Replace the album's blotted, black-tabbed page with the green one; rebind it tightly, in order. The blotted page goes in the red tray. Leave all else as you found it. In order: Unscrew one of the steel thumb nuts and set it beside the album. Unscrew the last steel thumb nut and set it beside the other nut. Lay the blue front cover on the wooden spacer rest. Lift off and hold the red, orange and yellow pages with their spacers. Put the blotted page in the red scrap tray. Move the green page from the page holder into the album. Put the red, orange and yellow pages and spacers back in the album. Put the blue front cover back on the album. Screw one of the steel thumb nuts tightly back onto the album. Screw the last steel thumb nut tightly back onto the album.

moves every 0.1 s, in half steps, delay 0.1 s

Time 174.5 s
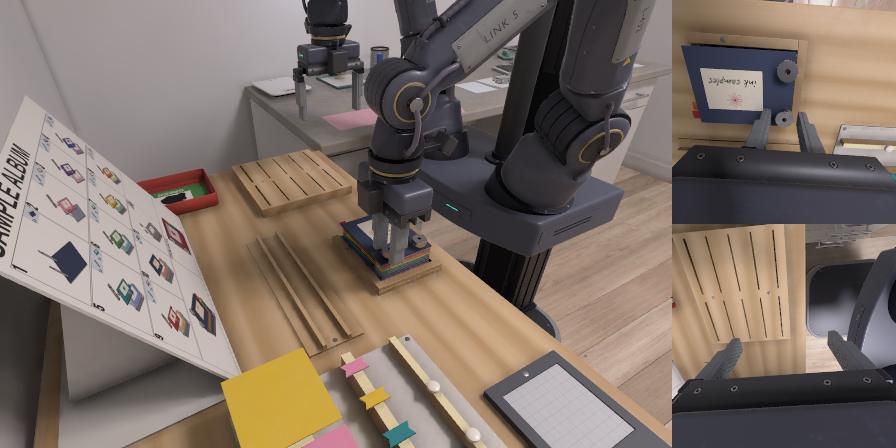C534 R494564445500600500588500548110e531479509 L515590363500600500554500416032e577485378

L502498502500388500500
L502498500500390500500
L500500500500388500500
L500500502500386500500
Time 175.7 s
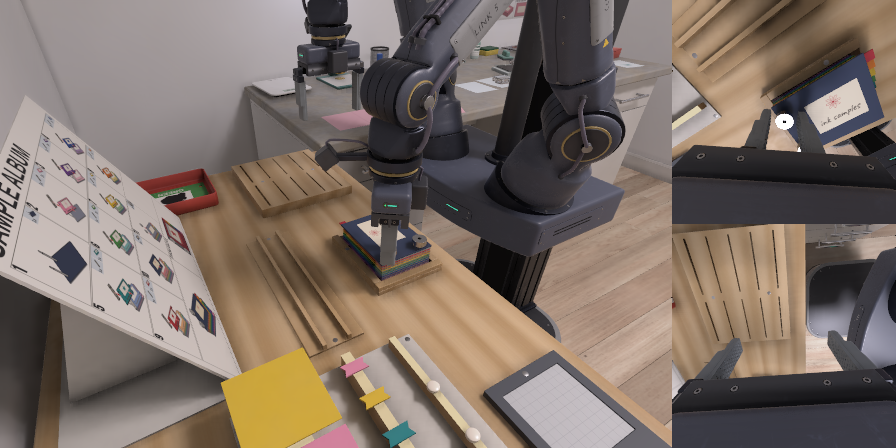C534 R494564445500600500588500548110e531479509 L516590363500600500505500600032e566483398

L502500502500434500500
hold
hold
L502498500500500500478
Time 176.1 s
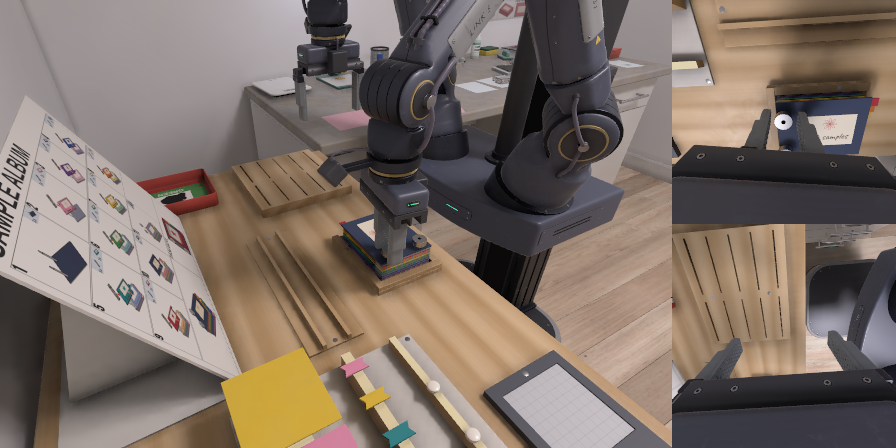C534 R494564445500600500588500548110e531479509 L516591363500600500466500594032e563484403

hold
hold
hold
hold
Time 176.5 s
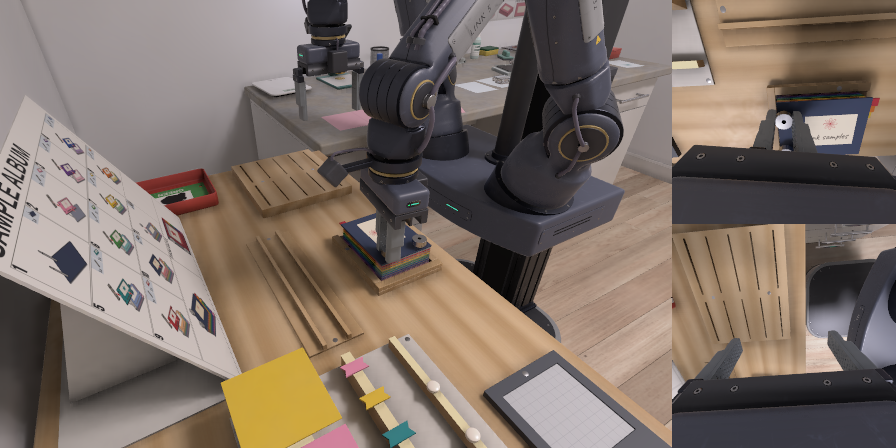C534 R494564445500600500588500548110e531479509 L516591363501600500466500594019e563484403

hold
L500498502500548500500
L500500502500594500500
L502500500500608500500
L502500500500610500500
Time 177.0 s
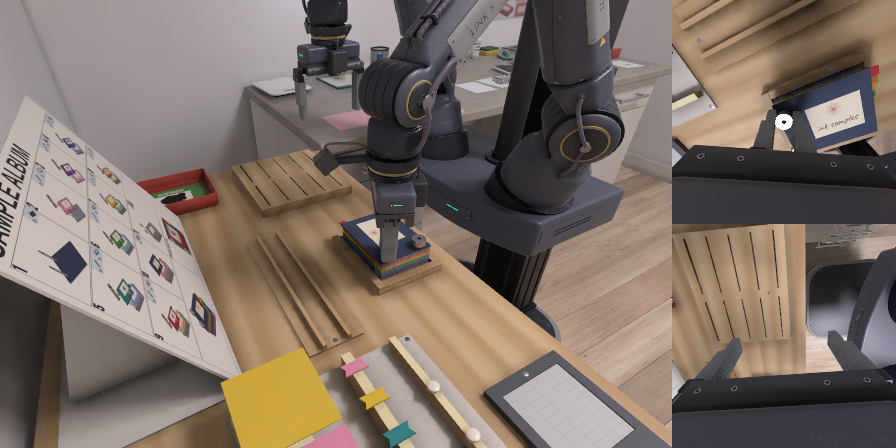C534 R494564445500600500588500548110e531479509 L515591363501600500510500600019e565484400

L502500498500612500500
L502500498500612500500
L502498498500612502500
L500498498500610502500
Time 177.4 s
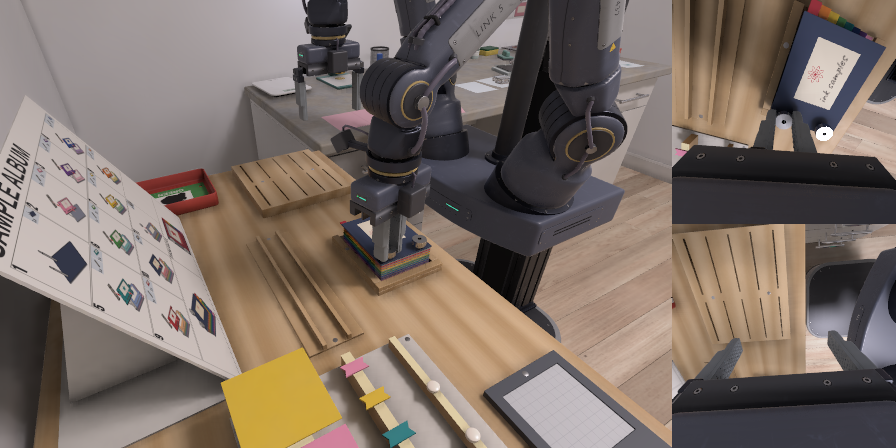C534 R494564445500600500588500548110e531479509 L516591363500600500581500559019e570483392

L500500498500610500500
L500500498500610500500
L500500498500614502500
L500500498500610502500
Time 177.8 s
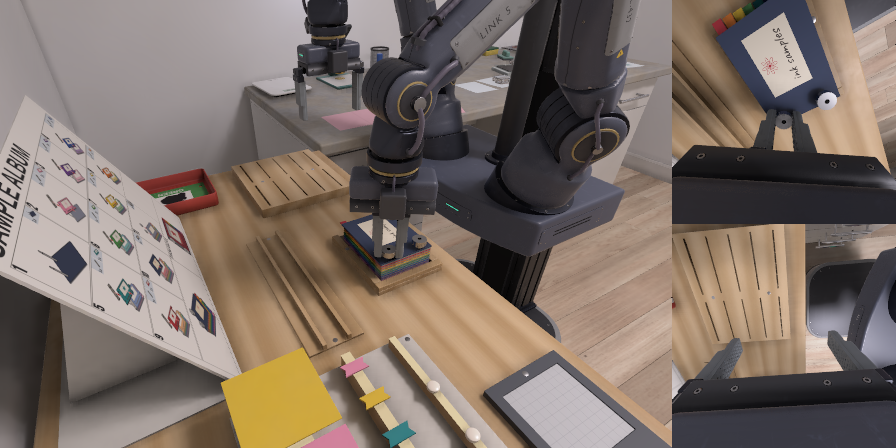C534 R494564445500600500588500548110e531479509 L516591363500600500598500479019e573484385

L498500498500610502500
L498500498500612502500
L498500500500612502500
L498500500500612502500
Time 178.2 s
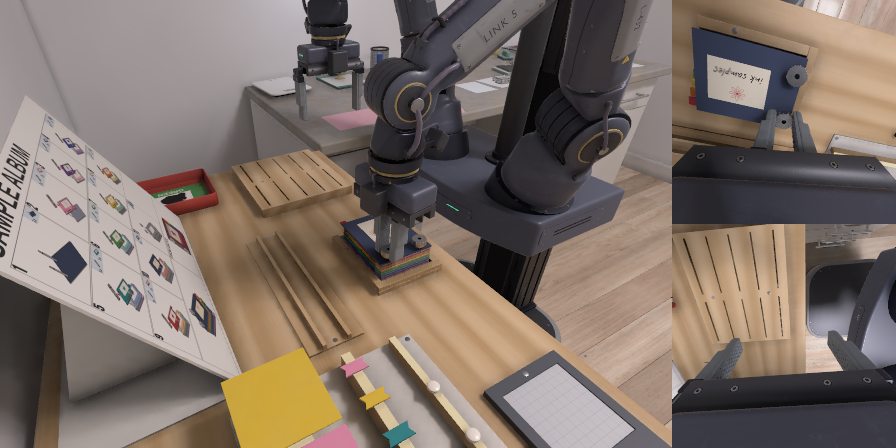C534 R494564445500600500588500548110e531479509 L516591363500600500551500414019e576485380

L498500500500610502500
L498500500500610502500
L498500500500612502500
L498500502500612502500
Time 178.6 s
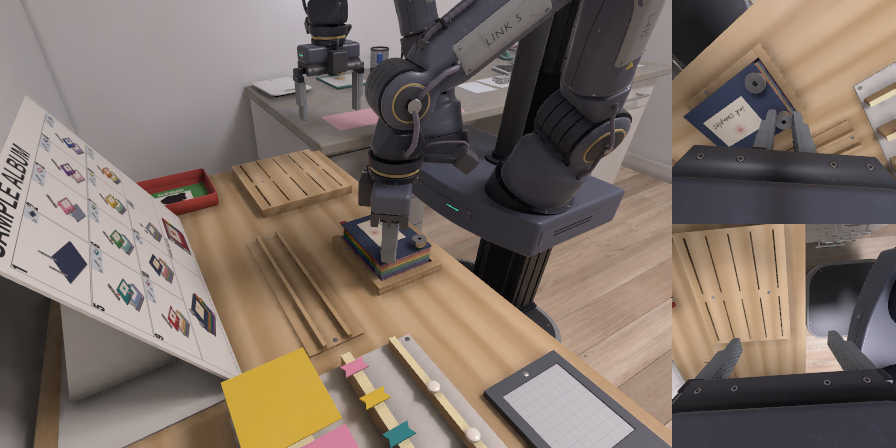C534 R494564445500600500588500548110e531479509 L516591363500600501470501405019e578486375

L498500502500614502500
L498500502500612502500
L498500502500614500500
L498500502500610500500
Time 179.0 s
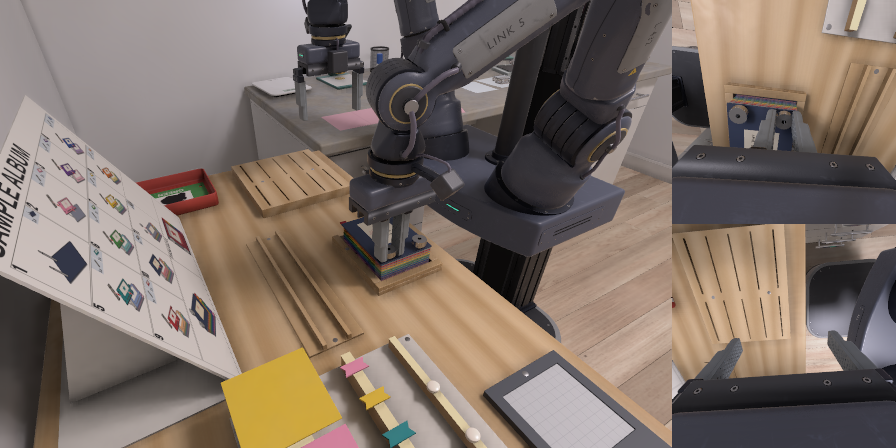C534 R494564445500600500588500548110e531479509 L516591363500600501409501459019e580488370

L498500504500612502500
L500500502500610502500
L500500502500612500500
L500498502500610500500
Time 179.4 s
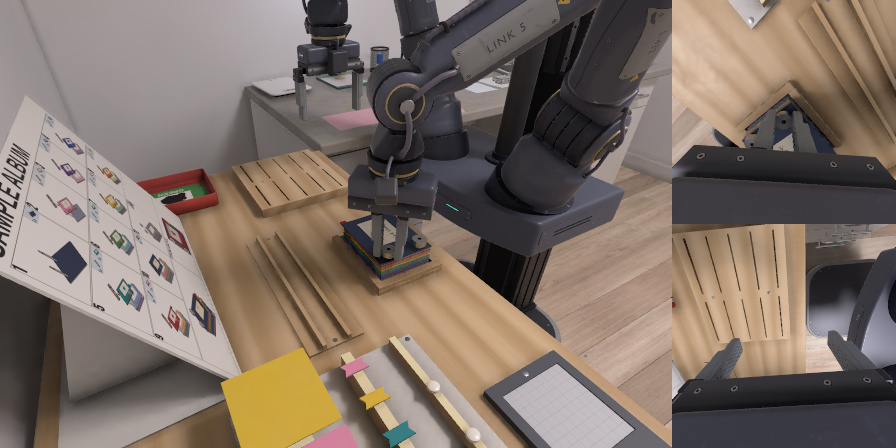C534 R494564445500600500588500548110e531479509 L516591363500600500409500541019e582490366

L500498502500610500500
L500500502500604500513
L502498502500566500500
hold
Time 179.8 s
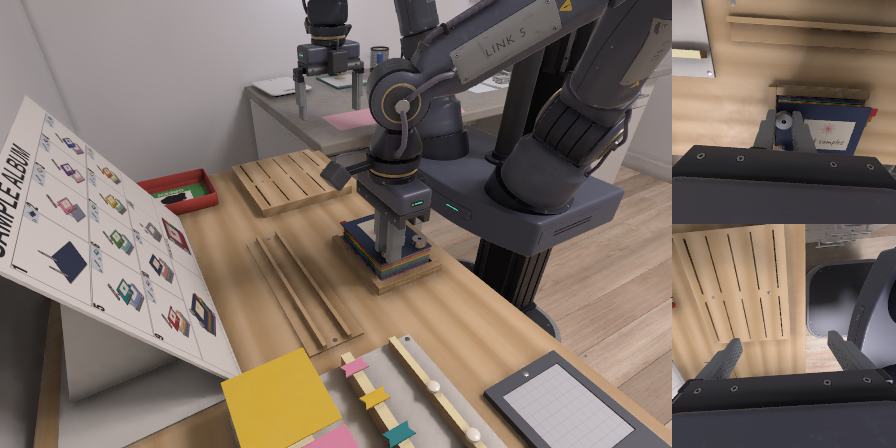C534 R494564445500600500588500548110e531479509 L515591363501600500462500593020e583492363

L502500502500504500500
hold
hold
hold
L500498500500452500500
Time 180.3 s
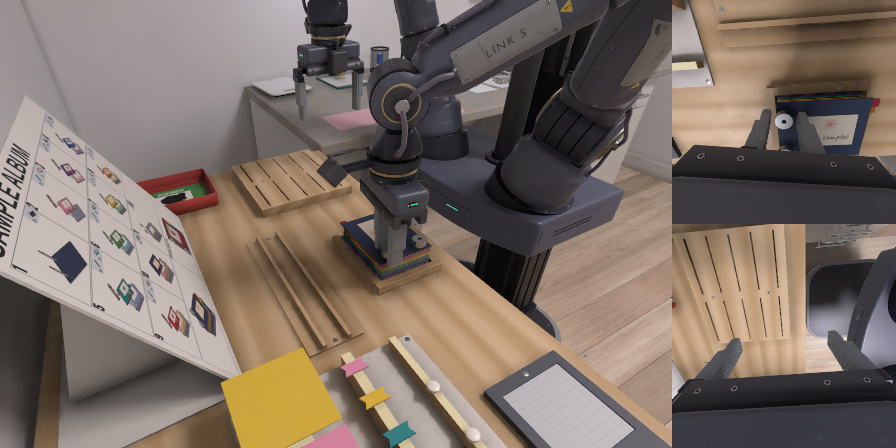C534 R494564445500600500588500548110e531479509 L516591363501600500467500594032e583493362

L500498500500406500500
L502498502500390500500
L502498502500388500500
L502498502498386500500
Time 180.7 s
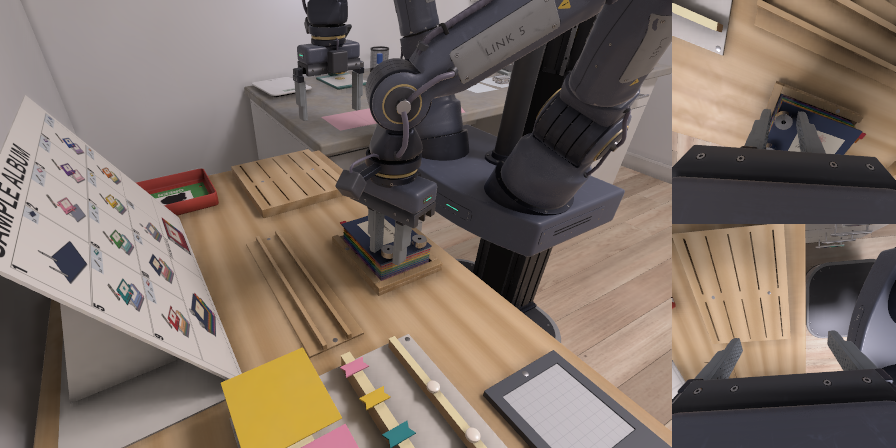C534 R494564445500600500588500548110e531479509 L516591363501600500423500564032e582491365

L500498500498386500500
L502498500500388500500
L502498502500390500500
L502500502500390500500
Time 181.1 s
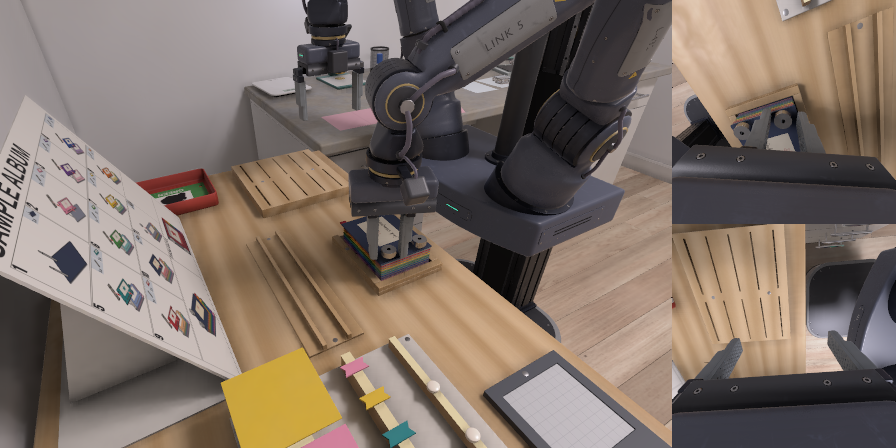C534 R494564445500600500588500548110e531479509 L516591363500600500401500484032e581489369

L500500502500388500500
L500498500500388500500
L500498500500388500500
L502498502500388500500
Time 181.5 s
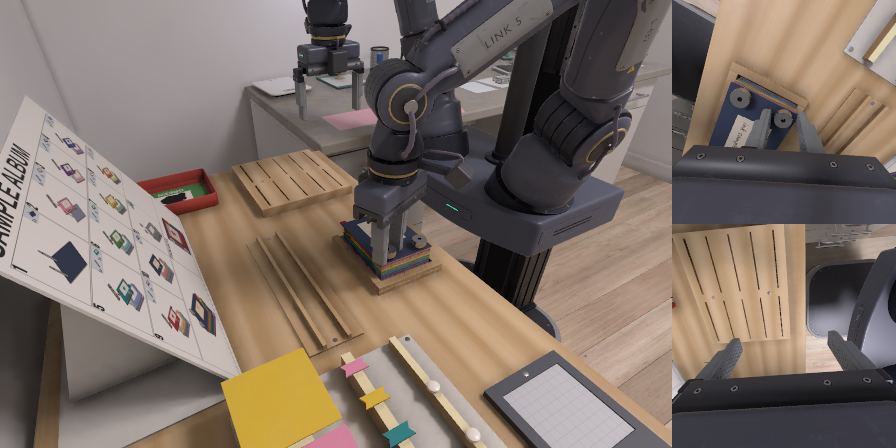C534 R494564445500600500588500548110e531479509 L515591363500600501446500416032e579487373

L502500502500390500500
L502498500500390500500
L502498500500386500500
L502498502500388500500
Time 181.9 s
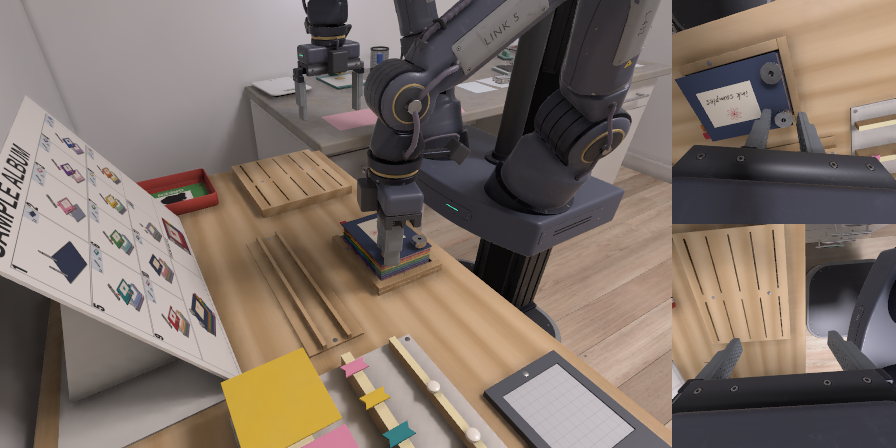C534 R494564445500600500588500548110e531479509 L515591363500600500526500403032e577485377

L502500502500390500500
L500500500500388500500
L500498500500388500500
L502498502500388500500
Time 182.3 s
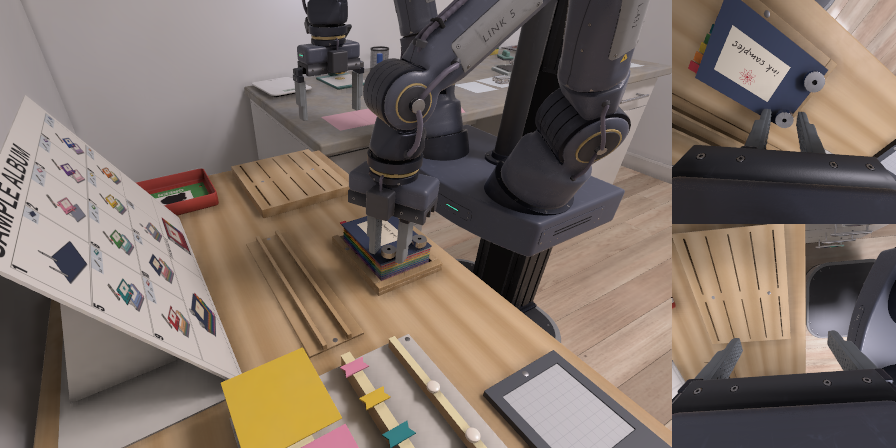C534 R494564445500600500588500548110e531479509 L515591363500600500589500455032e575484382

L502498502500390500500
L502500502500388500500
L502498500500388500500
L502498500500390500500
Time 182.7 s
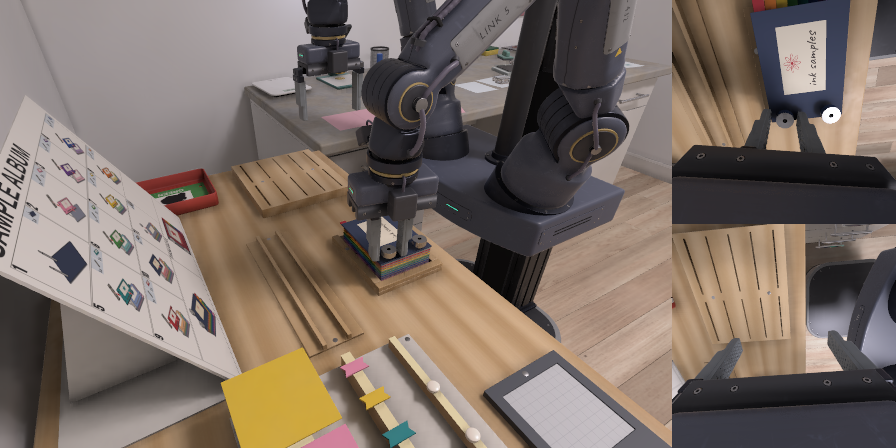C534 R494564445500600500588500548110e531479509 L515591363500600500593500536032e572483388

L500498502500388500500
L500500502500386500500e475502542
L502500500498388500500
L502498500498390500500
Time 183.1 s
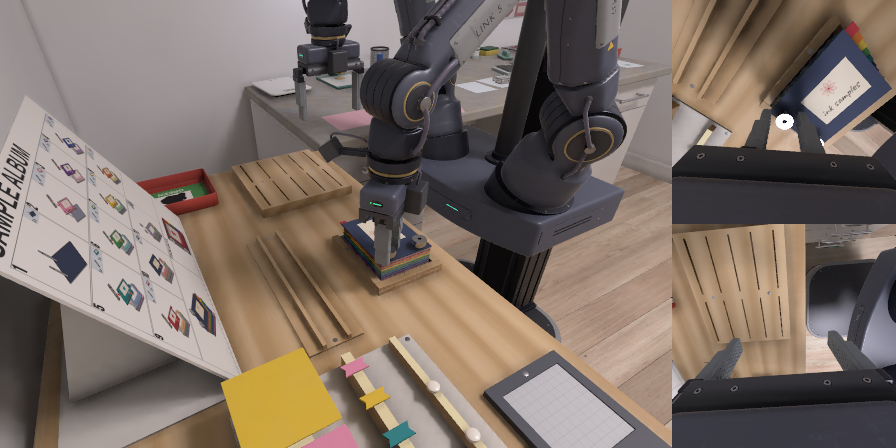C534 R494564445500600500588500548110e531479509 L515591363500600500536500593032e568483395

L502498502500396500500
L502498502500434500500
hold
L502500500
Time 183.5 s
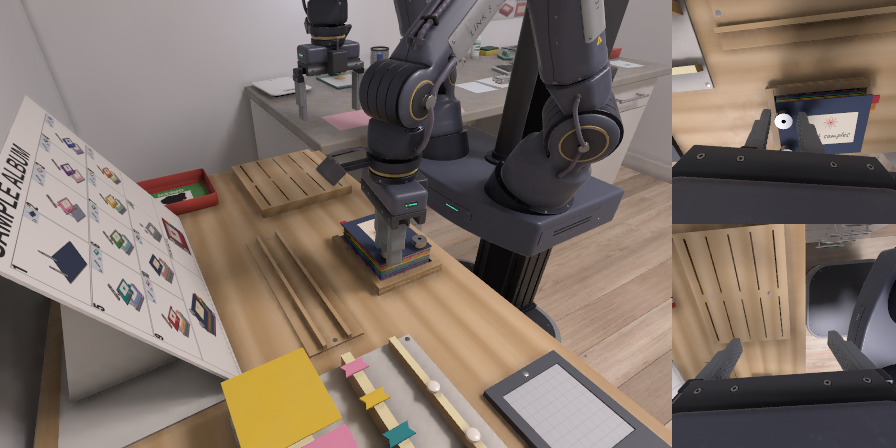C534 R494564445500600500588500548110e531479509 L515591363500600500468500595032e563484403

L502500500500500500478
hold
hold
hold
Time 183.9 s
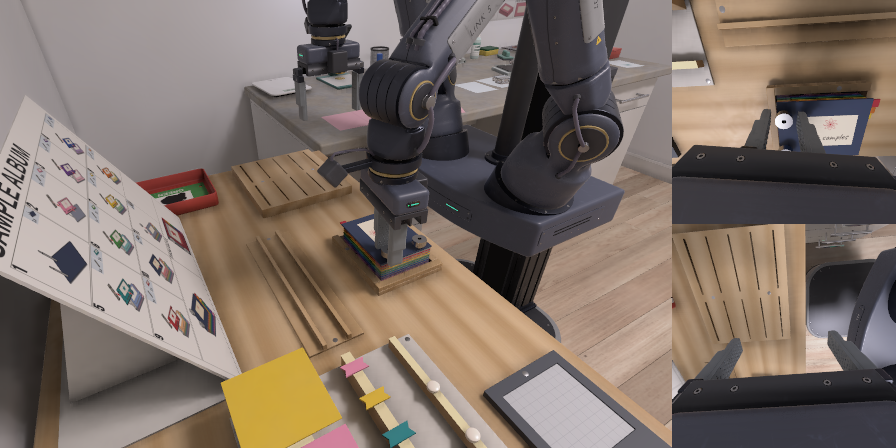C534 R494564445500600500588500548110e531479509 L516591363501600500466500594027e563484403

hold
hold
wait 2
L500498500500546500500
L500498500500590500500
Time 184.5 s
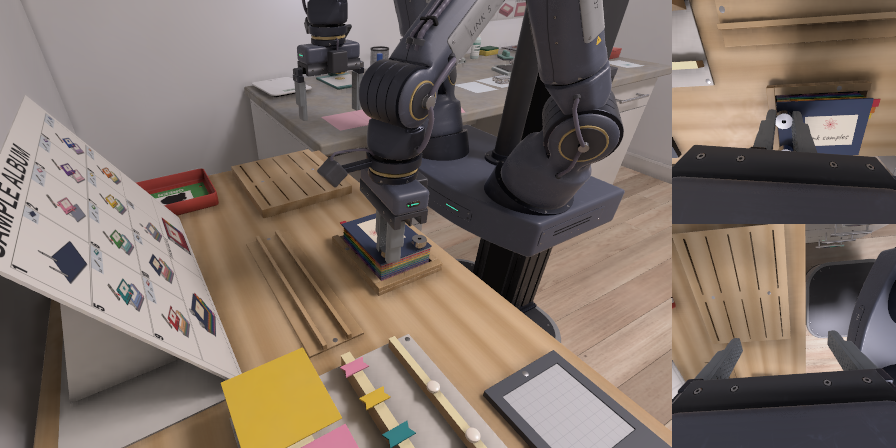C534 R494564445500600500588500548110e531479509 L516591363501600500470500596019e563484403

L502498500500606502500
L502498500500608502500
L500498500500608500500
L500498500500606500500
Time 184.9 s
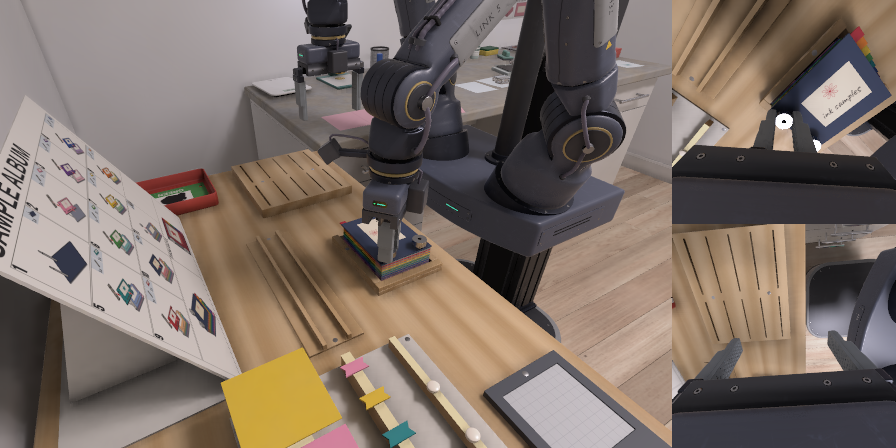C534 R494564445500600500588500548110e531479509 L516591363500600500548500588019e568483396

L500498500500608500500
L500498500500608500500
L500498500500606500500
L500500500500608502500
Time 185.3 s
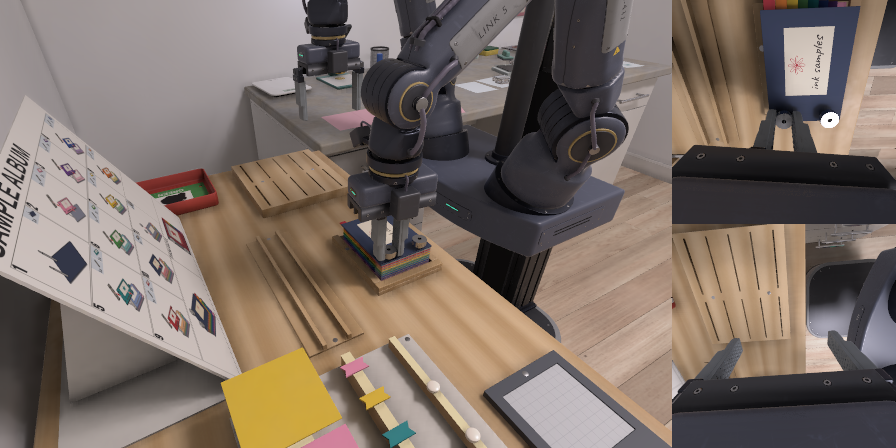C534 R494564445500600500588500548110e531479509 L516591363500600500596500527019e571483389

L500500500500610502500
L498498500500608500500
L498498500500608500500
L498500500500608502500
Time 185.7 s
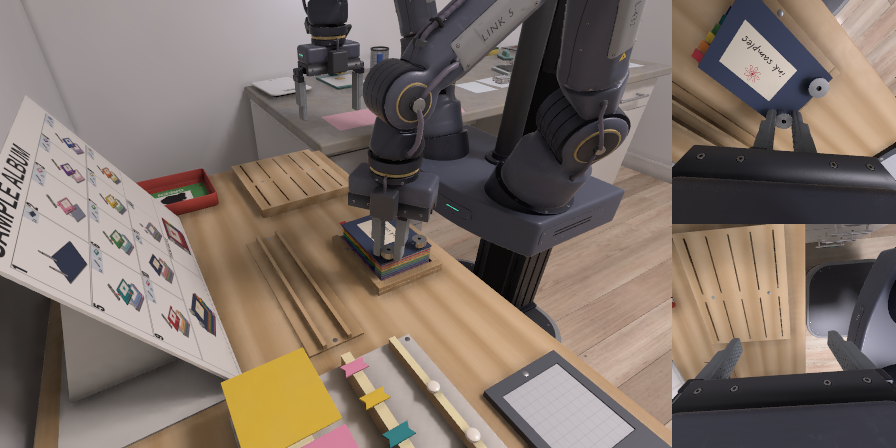C534 R494564445500600500588500548110e531479509 L516591363500600500586500448019e575484383

L498500500500608502500
L498500500500608502500
L498500500500606502500
L498500502500610502500
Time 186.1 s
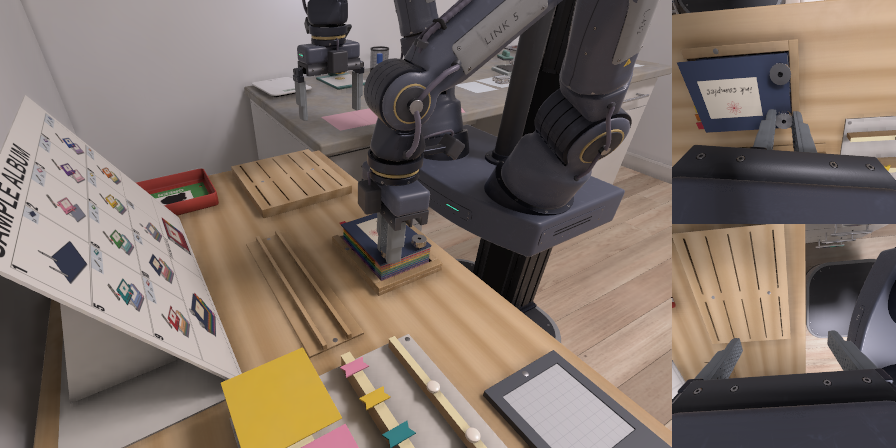C534 R494564445500600500588500548110e531479509 L516591363500600501522501403019e577485378

L498500502500610502500
L498498502500606502500
L498498502500608502500
L498500502500608502500
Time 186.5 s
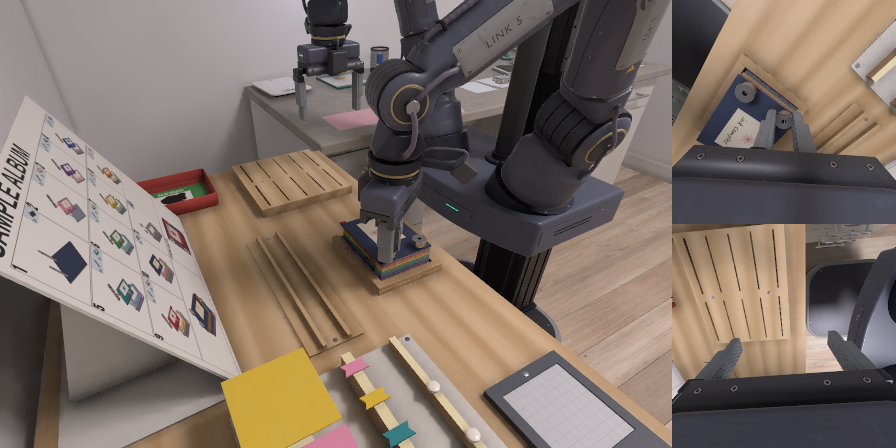C534 R494564445500600500588500548110e531479509 L516591363500600501444501417019e579487373

L498500502500608502500
L498498502500608502500
L498498502500608500500
L500500502500610500500
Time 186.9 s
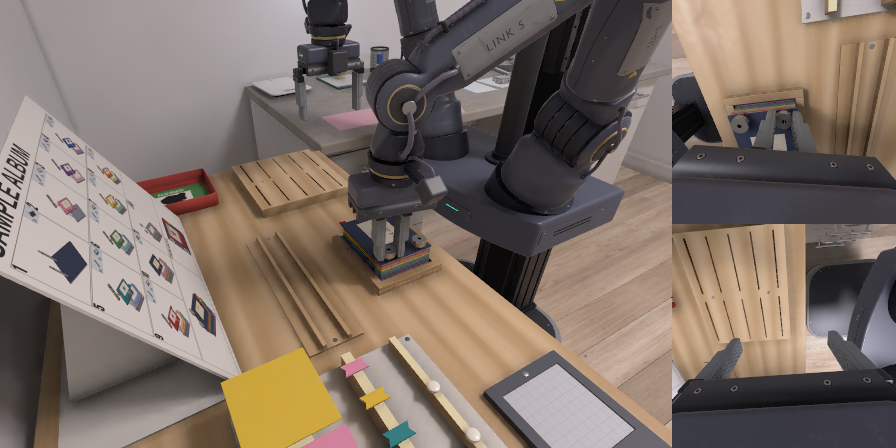C534 R494564445500600500588500548110e531479509 L516591363501600501402501483019e580489369

L500500502500610502500
L500500502500606502500
L500498502500608500500
L500498502500604500500
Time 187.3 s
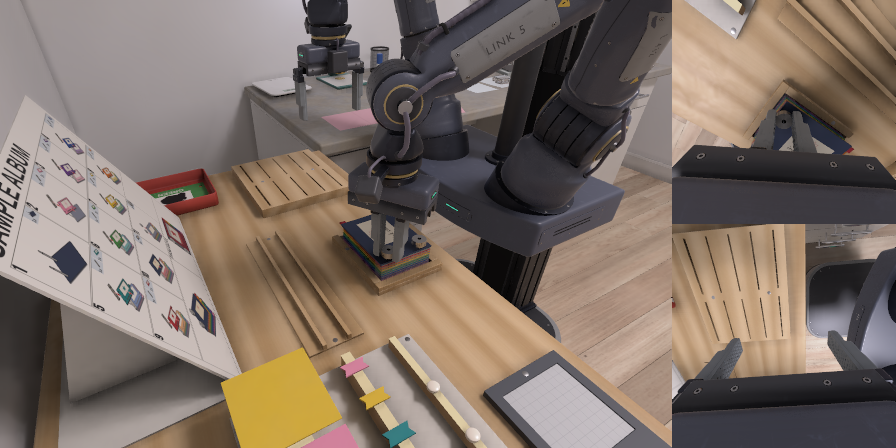C534 R494564445500600500588500548110e531479509 L516591363501600500420500560019e582491365

L500498502500578502500
L500498502500556502500
L500498502500544500500
L500498500500540500500
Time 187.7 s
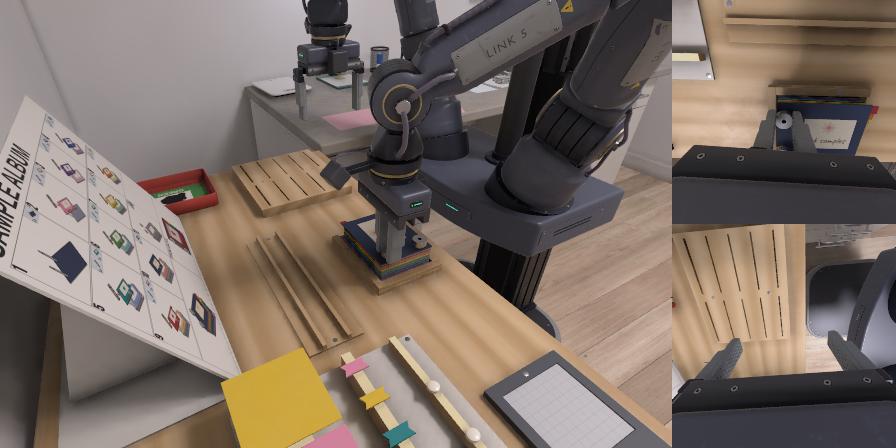C534 R494564445500600500588500548110e531479509 L516591363500600500462500593019e583492362

L500498500500540500500
L500498500500538500500
L502498502500526500500
hold
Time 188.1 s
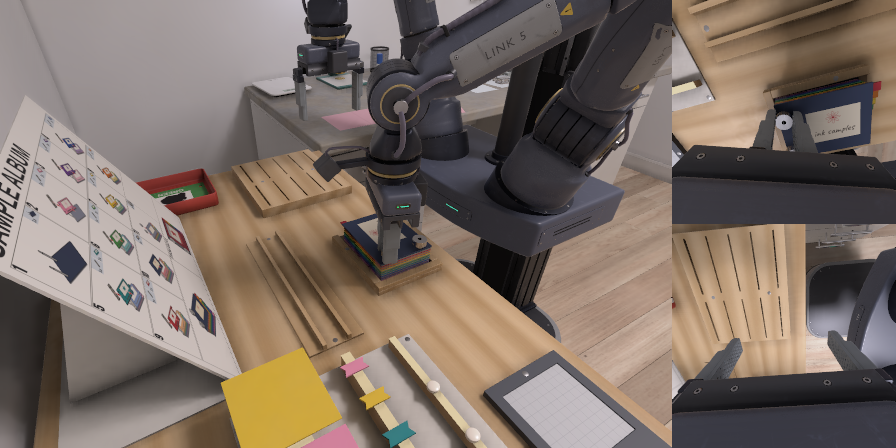C534 R494564445500600500588500548110e531479509 L515591363500600500489500599020e583493361

hold
L504498500500502500513
hold
hold
hold
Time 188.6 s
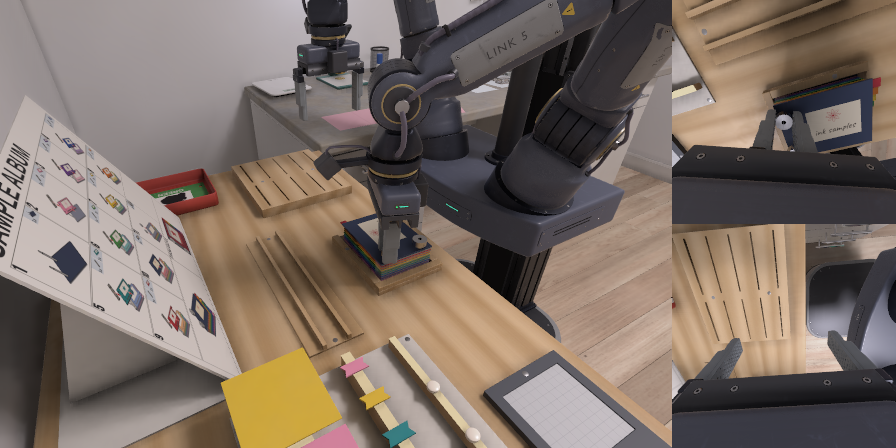C534 R494564445500600500588500548110e531479509 L515591363500600500490500600021e584493361

L502500502
L500500502
hold
hold
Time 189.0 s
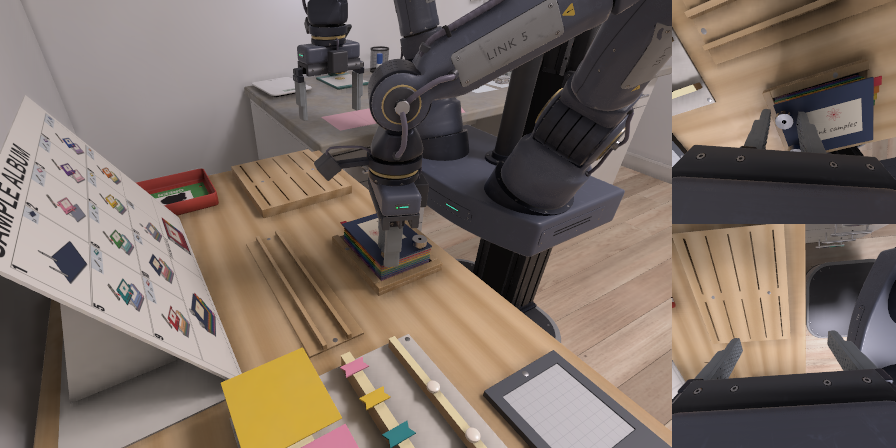C534 R494564445500600500588500548110e531479509 L516591363500600500491500600033e584494361

hold
L502488502
L502474502500496500500
L504452500500478500500
L508436498500456500540
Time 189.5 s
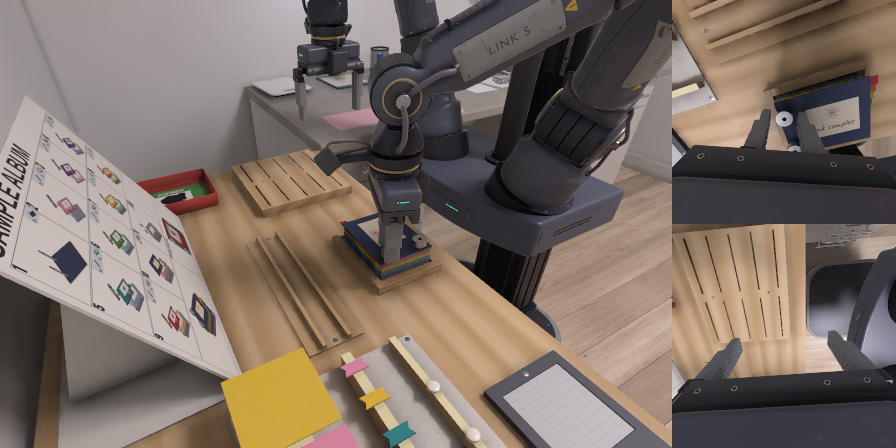C534 R494564445500600500588500548110e531479509 L516589363500600500490500599033e585493361

L526430492500428500540
L548440485500406500540
L566454477500398500540
L580466473500396500540
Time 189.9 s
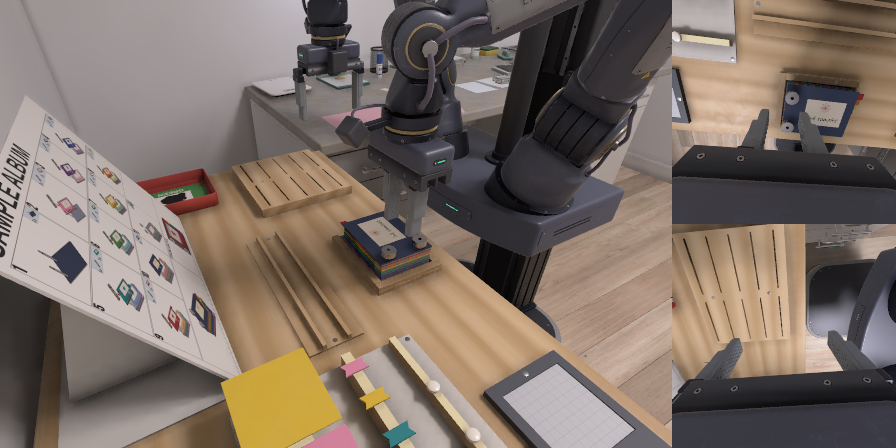C534 R494564445500600500588500548110e531479509 L521575361500600500443500582044e593487368

L588470469500394498540
L586472469500396498537
L580474473500398500500
L572476477500400500500
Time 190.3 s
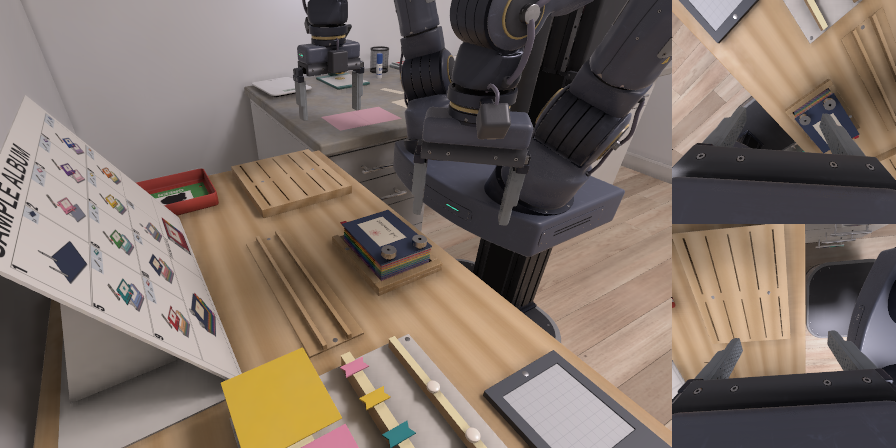C534 R494564445500600500588500548110e531479509 L539568354500600500402500517102e608482379

L552482483500416498500
L532490490500440498500
L514496496500470498500
L506498500500490500500
